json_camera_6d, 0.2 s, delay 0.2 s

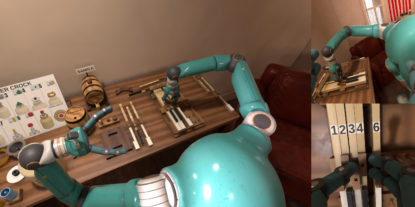R 89 -19 1080, 0 56 83, 92 -33 22, 16, tips 0 -17 145, 12 16 147, -12 16 146. L -132 86 589, 90 -28 33, 38 88 -30, 126, tips 0 75 145, 12 -74 147, -12 -74 147. Base. Camera 893, 0 -66 -75
{"right": {"position": [0.089, -0.019, 1.080], "rotation": [-0.400, -0.762, 0.509, 0.917, -0.333, 0.220], "gripper": 0.016, "thumb": [0.000, -0.017, 0.145], "index": [0.012, 0.016, 0.147], "middle": [-0.012, 0.016, 0.146]}, "left": {"position": [-0.132, 0.086, 0.589], "rotation": [0.205, -0.395, -0.896, 0.376, 0.877, -0.300], "gripper": 0.126, "thumb": [0.000, 0.075, 0.145], "index": [0.012, -0.074, 0.147], "middle": [-0.012, -0.074, 0.147]}, "base": [0.000, 0.000, 0.000]}

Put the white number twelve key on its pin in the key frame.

{"right": {"position": [0.090, -0.047, 1.049], "rotation": [-0.399, -0.762, 0.509, 0.917, -0.333, 0.220], "gripper": 0.017, "thumb": [0.000, -0.018, 0.145], "index": [0.012, 0.017, 0.147], "middle": [-0.012, 0.016, 0.146]}, "left": {"position": [-0.132, 0.087, 0.589], "rotation": [0.205, -0.395, -0.896, 0.376, 0.877, -0.300], "gripper": 0.126, "thumb": [0.000, 0.075, 0.145], "index": [0.012, -0.074, 0.147], "middle": [-0.012, -0.074, 0.147]}, "base": [0.000, 0.000, 0.000]}
